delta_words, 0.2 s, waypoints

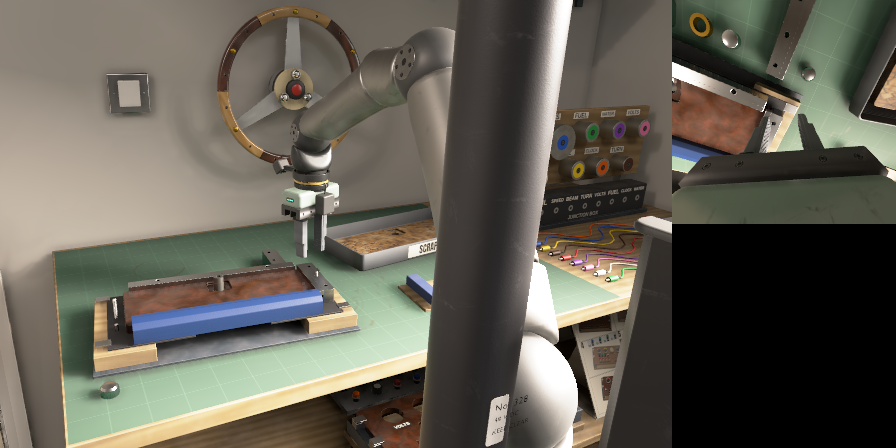R -40 395 1009, 0 100 0, 64 0 77, 39. Base. Camera 1333, 1 32 95, 100 -2 0

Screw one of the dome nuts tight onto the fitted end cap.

R left 8 down 16 away 47 ccw 22 B500500500
